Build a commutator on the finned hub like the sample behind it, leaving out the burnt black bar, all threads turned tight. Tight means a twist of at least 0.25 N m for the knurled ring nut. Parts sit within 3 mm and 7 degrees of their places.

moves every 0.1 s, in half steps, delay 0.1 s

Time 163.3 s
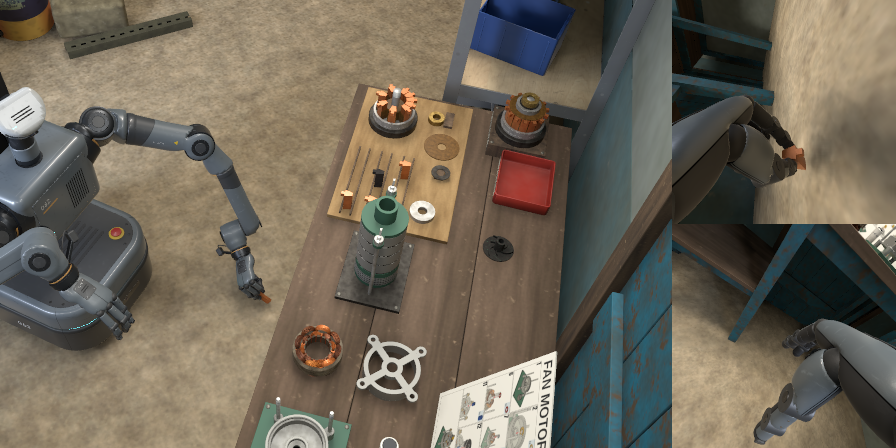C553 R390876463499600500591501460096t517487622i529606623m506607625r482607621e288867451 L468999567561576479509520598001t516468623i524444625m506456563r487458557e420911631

L510488497
L503486497
L500488500e500494513
L500490500t503491497m500499500r500499499e498496514
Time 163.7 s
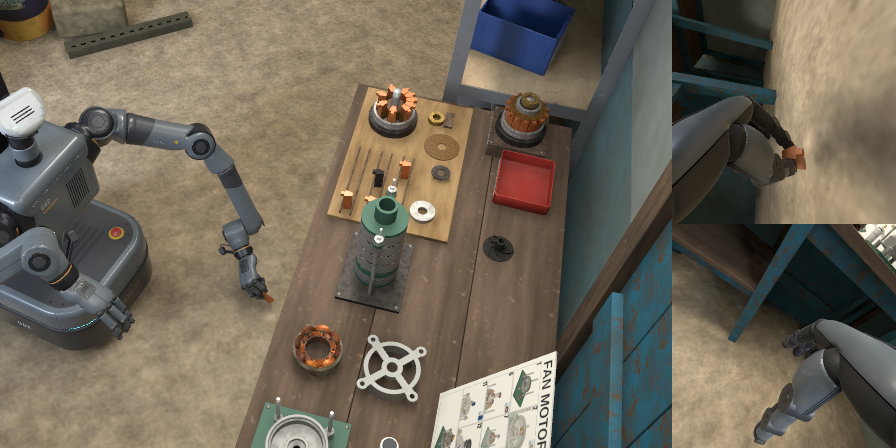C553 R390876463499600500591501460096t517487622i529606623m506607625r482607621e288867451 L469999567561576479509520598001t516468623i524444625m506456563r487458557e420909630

Le499496508
hold
hold
hold
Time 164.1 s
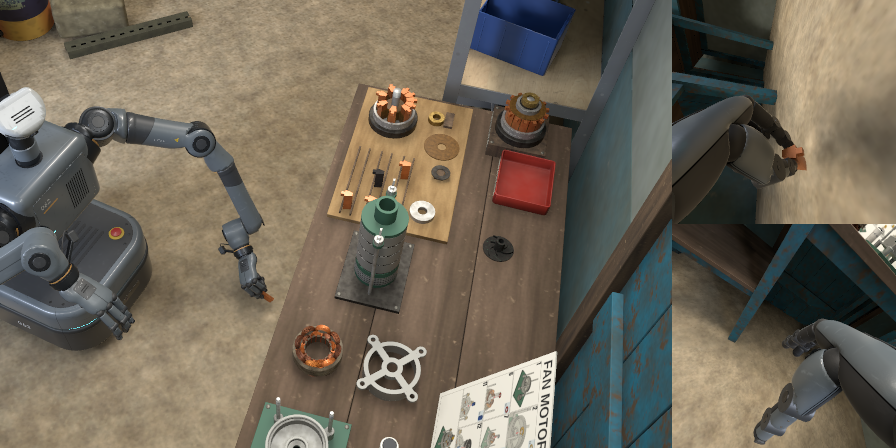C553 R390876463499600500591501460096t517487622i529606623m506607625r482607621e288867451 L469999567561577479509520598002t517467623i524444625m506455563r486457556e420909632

L500476500
L500452500
L502424499501498502500
L500408500501496504500
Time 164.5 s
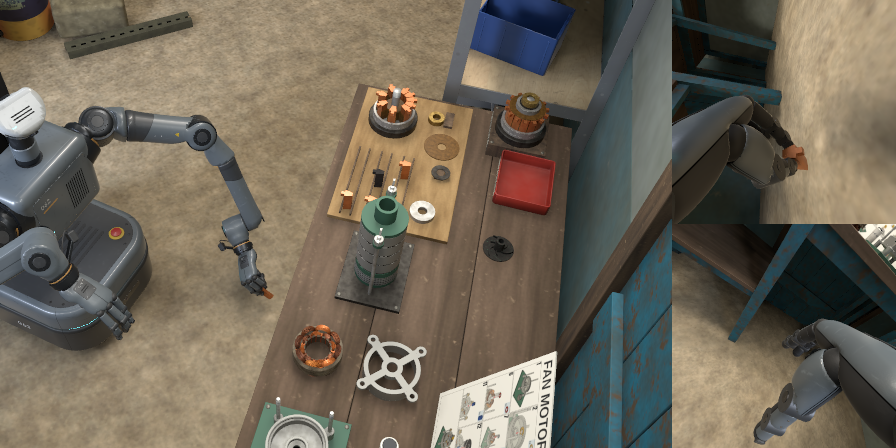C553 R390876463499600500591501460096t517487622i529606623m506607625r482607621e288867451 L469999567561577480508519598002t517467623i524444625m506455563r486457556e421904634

L498392501503482510500
L495388504504468517500e481426569
Re498496501 L491394508502464522500e478430556
L489406512500462523500e486418524
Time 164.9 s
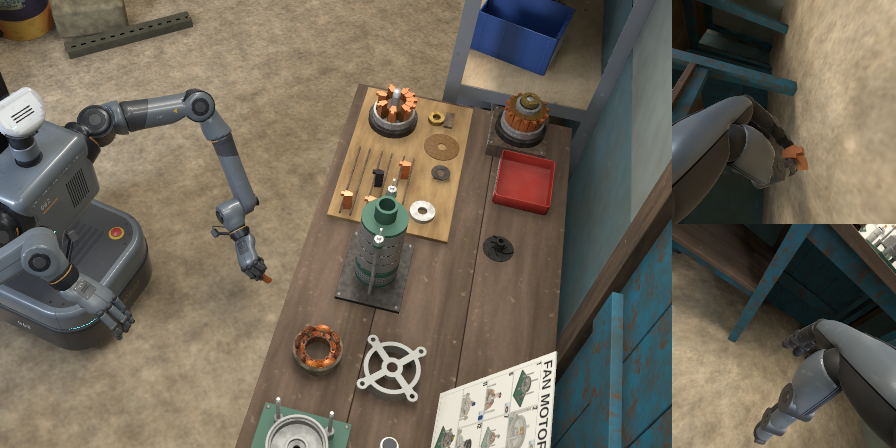C553 R390876463499600500591501460096t517487622i529606623m506607625r482607621e288866451 L469993568557581489494517598002t517467623i524444625m506455563r486457556e419888647

L488406517499460524500e484406513
Re502504499 L490396523497456525500e474402516
L490392526497452528500e463406522
L488392527496452527500e456418525
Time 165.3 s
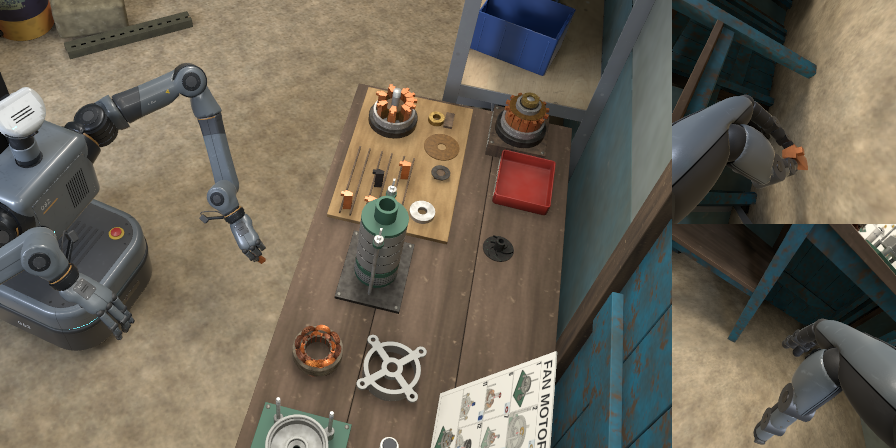C553 R390876463499600500591501460096t517487622i529606623m506607625r482607621e288866451 L466969573540592505459513590002t517467623i524444625m506455563r486457556e415868652

L487392528493452526500e448430534
L488392527490452526500e443448543
L487392526487452526500e442472549
L487392528486452524500e443496556
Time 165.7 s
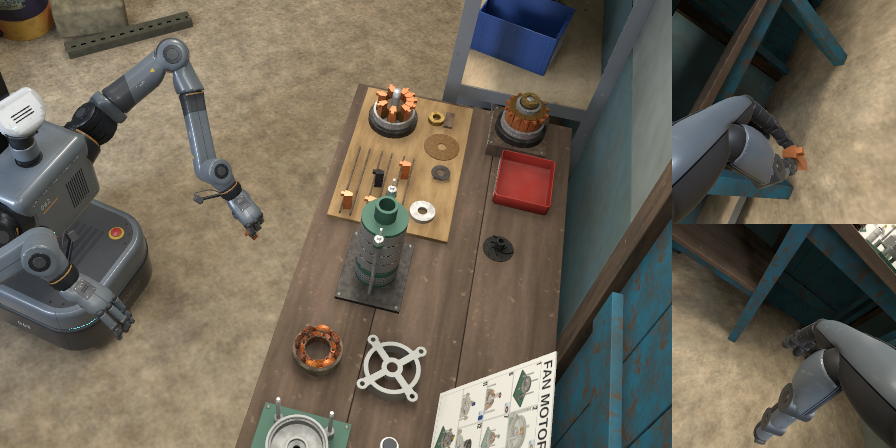C553 R390876463499600500591501460096t517487622i529606623m506607625r482607621e288866451 L462946579518598509428507569001t517467623i524444625m506455563r486457556e404854660

L487396528486456521500e449514554
L487404526488462517500e455522549
L490418523492472512500e466522535
L494440518495484507500e478514520
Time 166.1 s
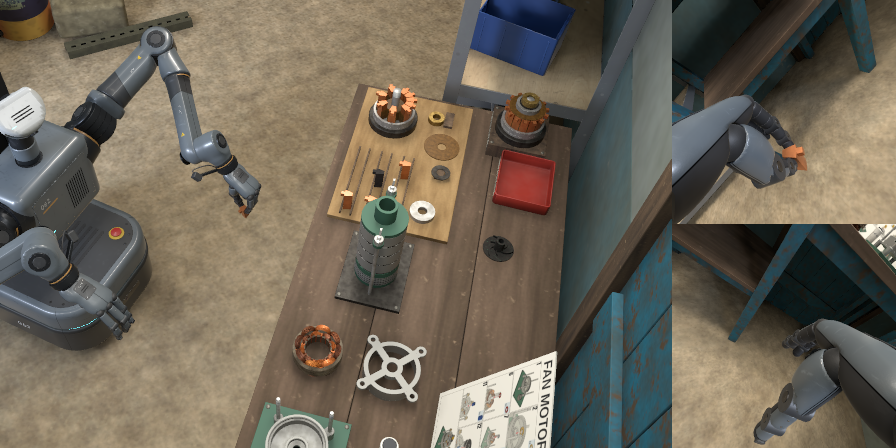C553 R390876463499600500591501460096t517487622i529606623m506607625r482607621e288866451 L458924584502600501411501545001t517467623i524444625m506455563r486457556e392856672

L499462511e488506510
hold
hold
L501498502
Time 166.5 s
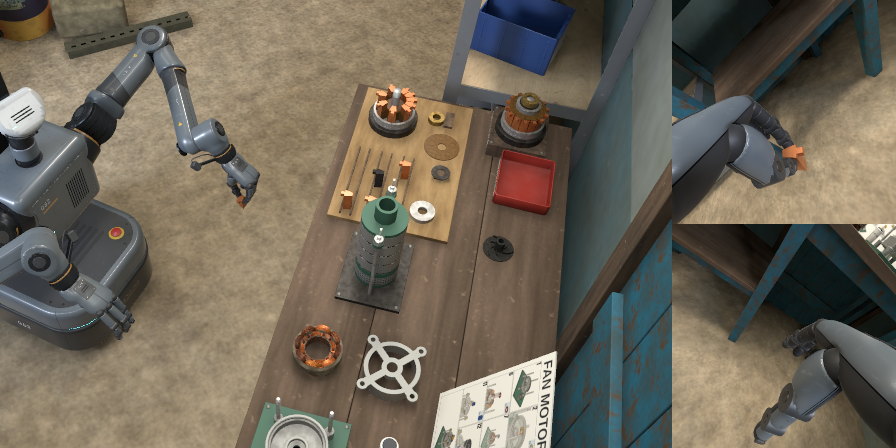C553 R390876463499600500591501460096t517487622i529606623m506607625r482607621e288866451 L457918586500600500409500541001t517467623i524444625m506455563r486457556e389858675

L501498502
R500498500 L501496502
R500492500e503496497 L500492500e502492499
R500482500e502486499 L500482500e502482499
R500474500e500472500 L500472500e502472499
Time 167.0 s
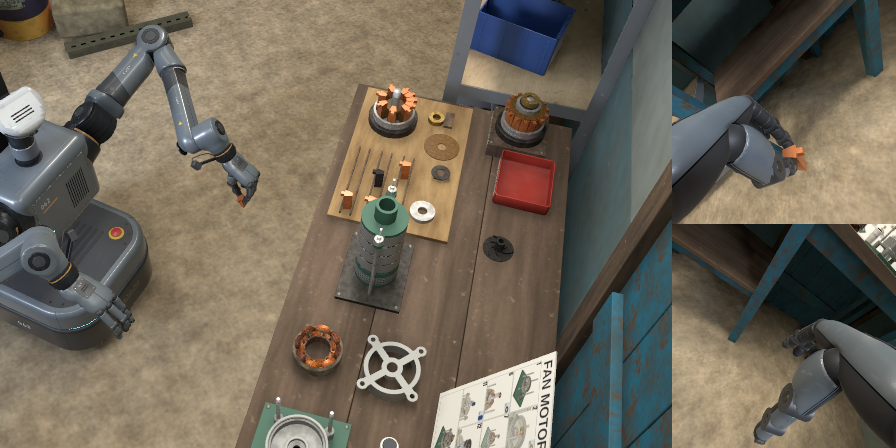C553 R390874463499600500592501460096t517487622i529606623m506607625r482607621e288866451 L457917586500600500409500541001t517467623i524444625m506455563r486457556e389857675

R500466500e498464501 L500464500e502464499
R500458500e500460500 L500458500e502458499
R500450500e504458499 L500450500e500456500
R500444500e507458497 L500444500e500456500
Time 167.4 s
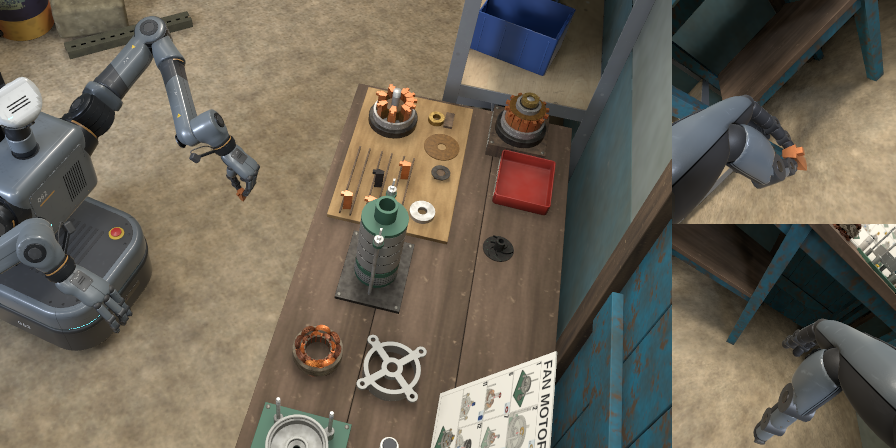C553 R390866463499600500591501460096t517487622i529606623m506607625r482607621e288859450 L458908586500600500409500541001t517467623i524444625m506455563r486457556e389850675

R500446500e504456499 L500446500e500456500
R500456500e500456500 L500454500e500456500
R500460500e498456501 L500458500e502456499
R500458500e498456501 L500458500e502456499
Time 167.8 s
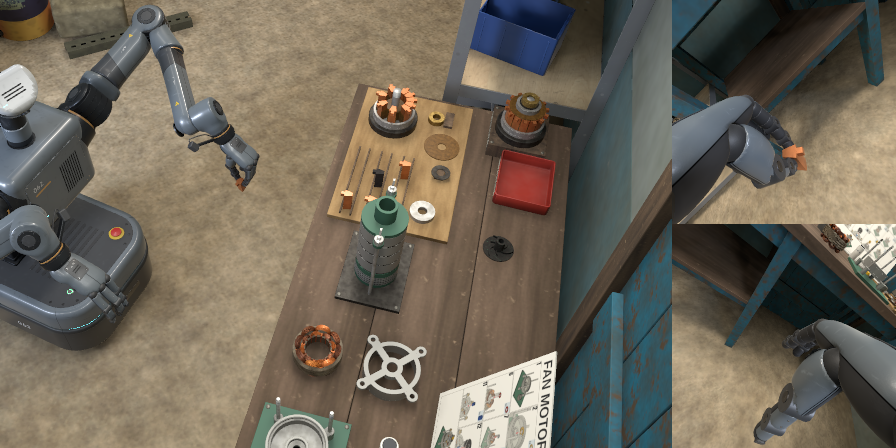C553 R390856463499600500591501460096t517487622i529606623m506607625r482607621e289849450 L458899586500600500409500541001t517467623i524444625m506455563r486457556e389840675

R500456500e500456500 L500456500e500456500
R500456500e500456500 L500454500e500456500
R500454500e500456500 L500454500e500456500
R498454501e500456500 L500454500e500456500
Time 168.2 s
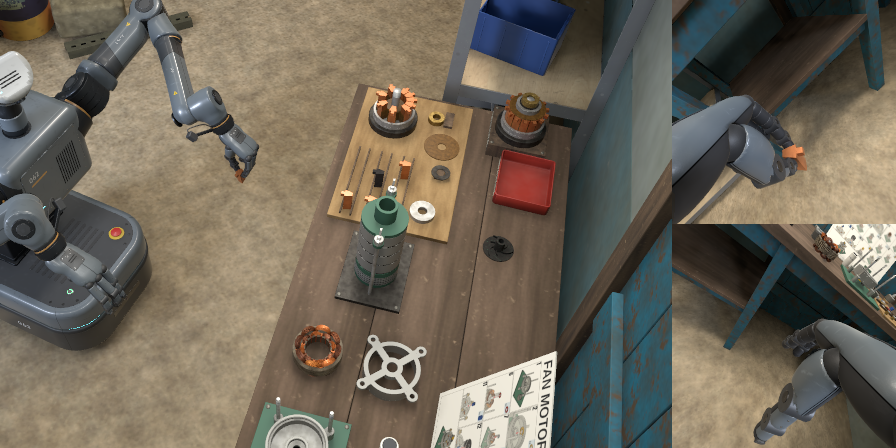C553 R390846463499600500591501460096t517487622i529606623m506607625r482607621e289840450 L458888586500600500409500541001t517467623i524444625m506455563r486457556e389831675

R498458501e498456501 L500458500e502456499
R500458500e498456501 L500458500e502456499
R500456500e500458500 L500456500e500456500
R500456500e502458499 L500454500e500456500
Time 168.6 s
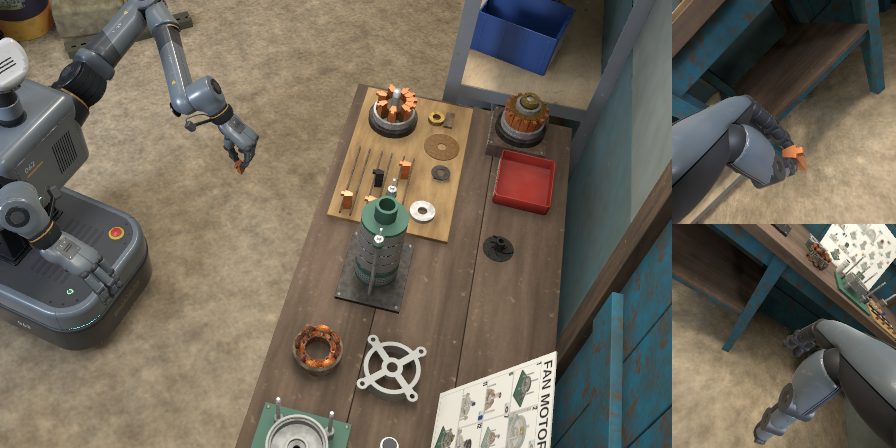C553 R390836463499600500591501460096t517487622i529606623m506607625r482607621e289830450 L458878586500600500409500541001t517467623i524444625m506455563r486457556e389821675

R500458500e500456500 L498456501e500456500
R500456500e500454500 L498454501e500456500
R500452500e500454500 L500452500e500454500
R500454500e500454500 L500454500e502454499
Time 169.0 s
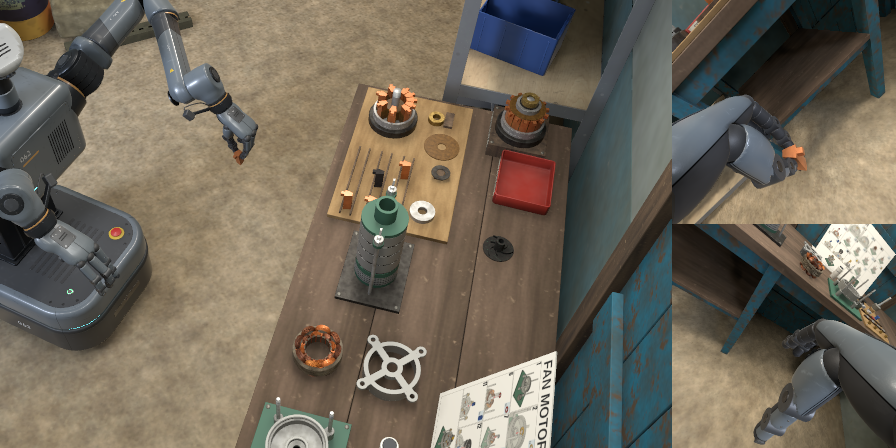C553 R390826463499600500591501460096t517487622i529606623m506607625r482607621e289820450 L458869586500600500409500541001t517467623i524444625m506455563r486457556e389811675

R500456500e498454501 L500456500e502454499
R500454500e500454500 L500454500e502454499
R500454500e500456500 L499452498e502454499
R500458500e498456501 L500456500e502456499
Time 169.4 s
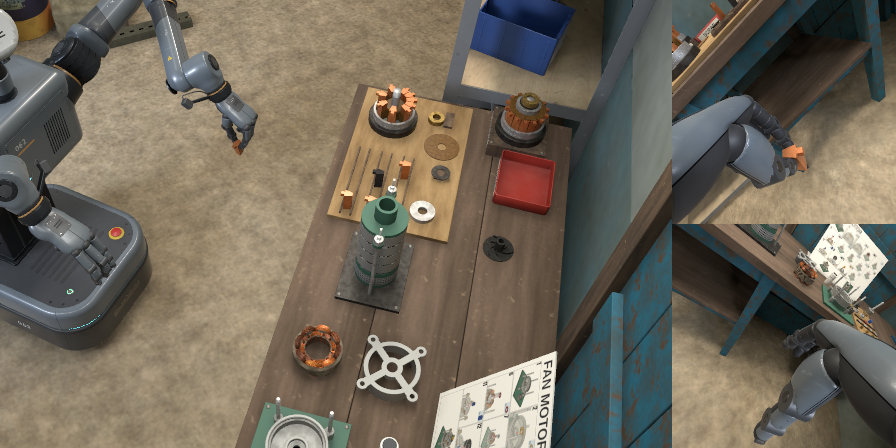C553 R390816463499600500591501460096t517487622i529606623m506607625r482607621e289810450 L458859586500600500409500541001t517467623i524444625m506455563r486457556e389801675

R500464500e496456501 L500462500e502458499
R500470500e493458503 L500470500e502460499
R500478500e494470502 L500478500e502470499
R498488501 L500488500
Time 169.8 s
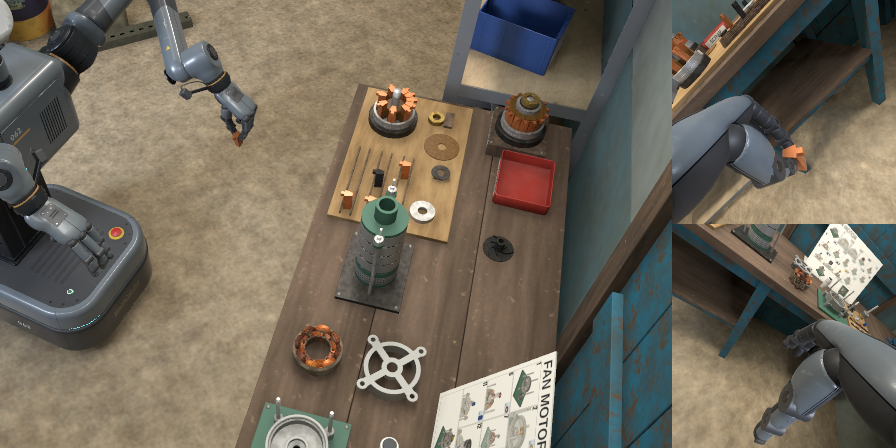C553 R390810463499600500591501460096t517487622i529606623m506607625r482607621e289801450 L458852586500600500409500541001t517467623i524444625m506455563r486457556e389792675

hold
hold
hold
R499498498
R499494498 L500492500
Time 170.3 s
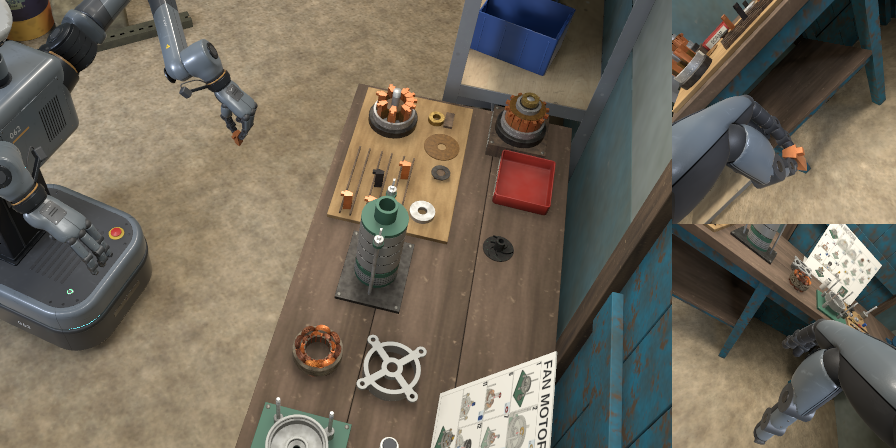C553 R390808463499600500591501460096t517487622i529606623m506607625r482607621e288799451 L458851586500600500409500541001t517467623i524444625m506455563r486457556e389790675

R500488500e500488500 L500486500e500486500
R500478500e498476501 L498478501e500476500
R500470500e498466501 L497468500e502468499
R498462501e500462500 L500462500e502462499
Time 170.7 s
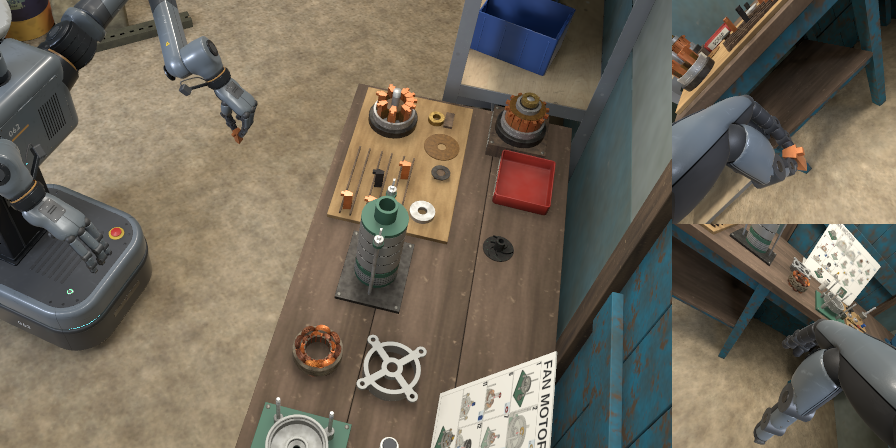C553 R390806463499600500591501460096t517487622i529606623m506607625r482607621e288797451 L458848586500600500409500541001t517467623i524444625m506455563r486457556e389788675

R500454500e502458499 L500454500e502456499
R500448500e506456498 L500448500e500454500
R500444500e506456498 L500444500e500454500
R500448500e504456499 L500446500e500454500
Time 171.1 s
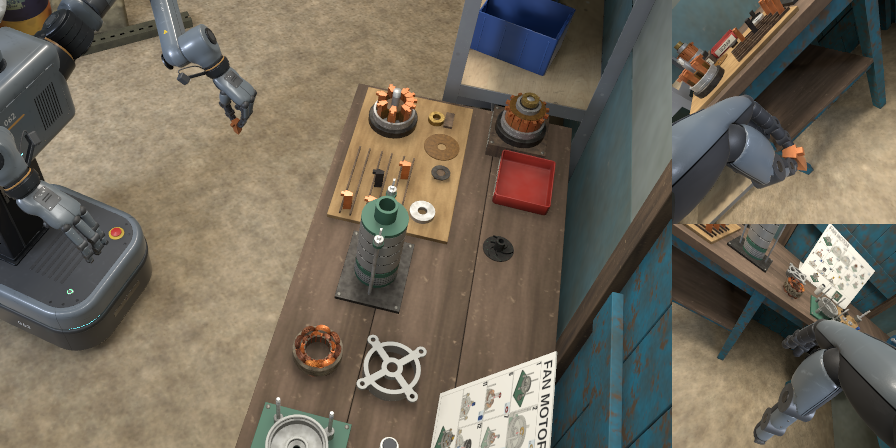C553 R390796463499600500591501460096t517487622i529606623m506607625r482607621e289788450 L458838586500600500409500541001t517467623i524444625m506455563r486457556e389779675

R500454500e500456500 L500452500e500454500
R500454500e500454500 L500454500e500456500
R500454500e500454500 L500454500e500456500
R500454500e500456500 L498454501t501492498e500454500
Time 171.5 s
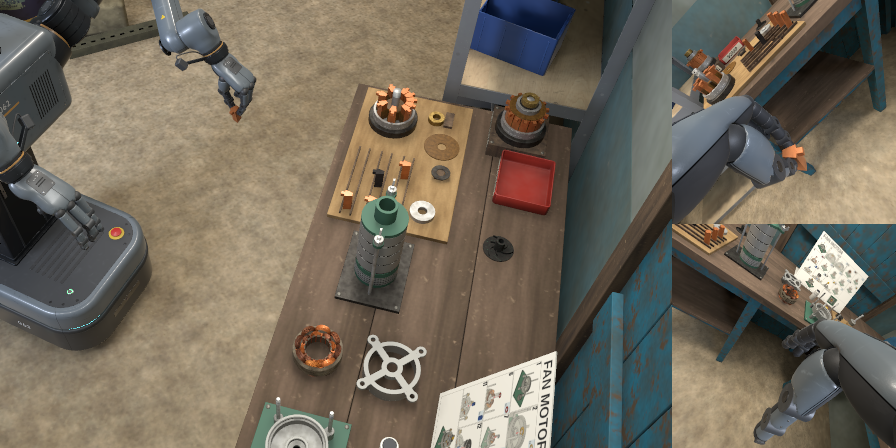C553 R390785463499600500591501460096t517487622i529606623m506607625r482607621e289778450 L458827586500600500409500541001t517467623i524444625m506455563r486457556e389769675

R498456501e500456500 L498454501e500454500
R498454501e498454501 L500454500e502454499
R500454500e498454501 L500454500e502454499
R500454500e500454500 L500454500e502454499
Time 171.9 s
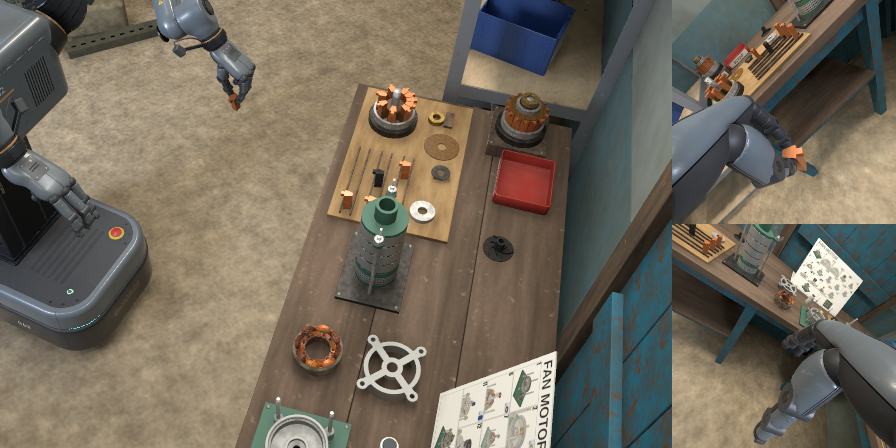C553 R390775463499600500591501460096t517487622i529606623m506607625r482607621e289768450 L458818586500600500409500541001t516467623i524444625m506455563r486457556e389759675

R500456500e500456500 L499454498e502454499
R500456500e500456500 L499454498e502454499
R500456500e498454501 L500454500e500456500
R500456500e498456501 L500456500e500458500
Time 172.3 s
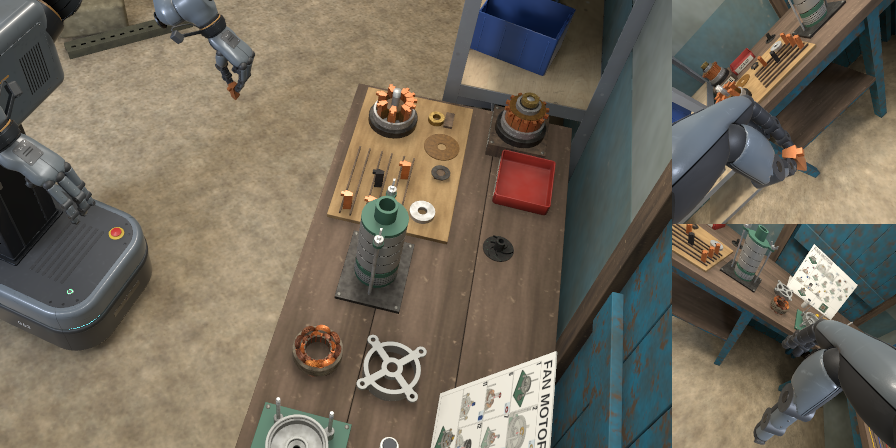C553 R390766463499600500591501460096t517487622i529606623m506607625r482607621e289758450 L458808586500600500409500541001t516467623i524444625m506455563r486457556e389749675

R500458500e500458500 L500458500e500458500
R500456500e500458500 L500456500e500458500
R500460500e500458500 L500458500e500458500
R498458501e500460500 L498456501e500458500
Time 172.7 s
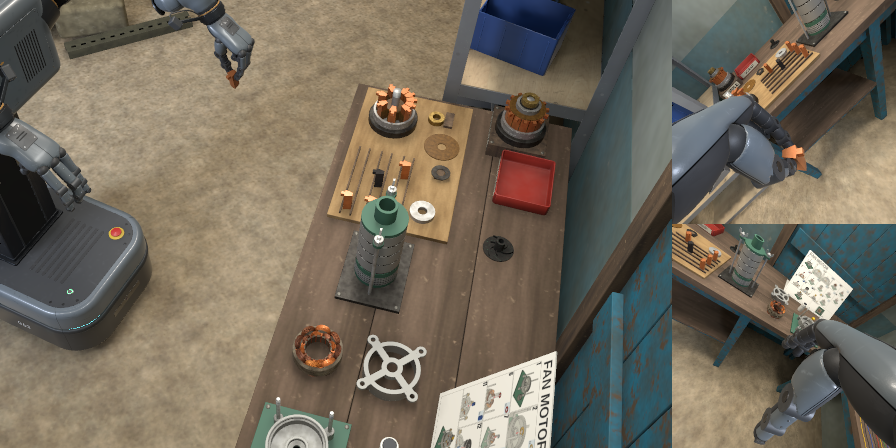C553 R390756463499600500591501460096t517487622i529606623m506607625r482607621e289749450 L458798586500600500409500541001t516467623i524444625m506455563r486457556e389740675

R498458501e500458500 L498458501e500456500
R500456500e500456500 L500456500e502456499
R500458500e498456501 L500458500e502456499
R499464498e494456502 L500464500e502458499
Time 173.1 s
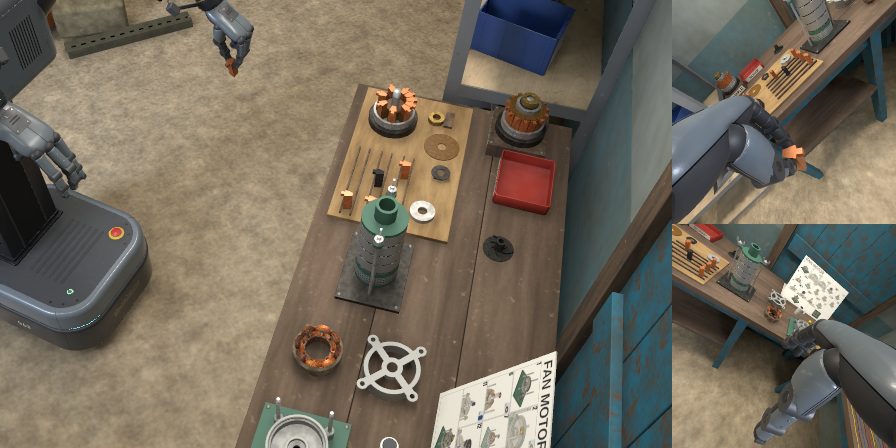C553 R390747463499600500591501460096t517487622i529606623m506607625r482607621e289740450 L458789586500600500409500541001t516467623i524444625m506455563r486457556e389730675

R499474498e493462503 L500472500e502464499
R500482500e496476501 L498482501e500476497
L500490500e500490500
Lt503492498
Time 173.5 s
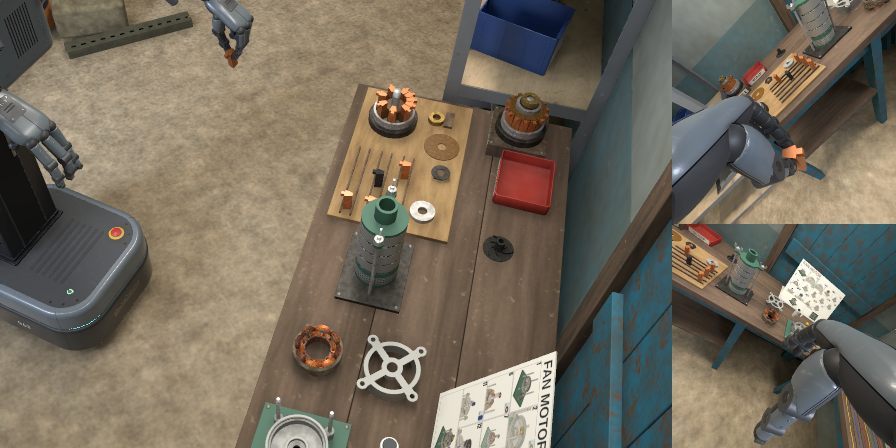C553 R390741463499600500591501460096t517487622i529606623m506607625r482607621e288732451 L458784586500600500409500541001t516467623i524444625m506455563r486457556e389723675

L500498500
hold
hold
B502500500
